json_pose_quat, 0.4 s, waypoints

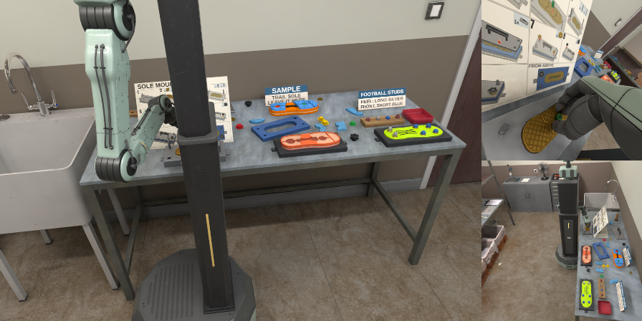R -76 -262 58, 0 1 -100, -86 -51 -1, 22, tips 19 37 149, 31 76 150, 8 79 149, -13 51 71. Base. Camera -174 1000 825, -7 -82 -57, -99 11 -4
{"arm": {"position": [-0.076, -0.262, 0.058], "rotation": [0.007, -0.868, 0.497, 0.002], "gripper": 0.022, "thumb": [0.019, 0.037, 0.149], "index": [0.031, 0.076, 0.150], "middle": [0.008, 0.079, 0.149], "ring": [-0.013, 0.051, 0.071]}, "base": [0.000, 0.000, 0.000]}

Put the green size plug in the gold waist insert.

{"arm": {"rotation": [0.002, -0.867, 0.498, -0.004], "gripper": 0.025, "thumb": [0.020, 0.038, 0.148], "index": [0.031, 0.080, 0.150], "middle": [0.008, 0.080, 0.149], "ring": [-0.013, 0.049, 0.079]}}
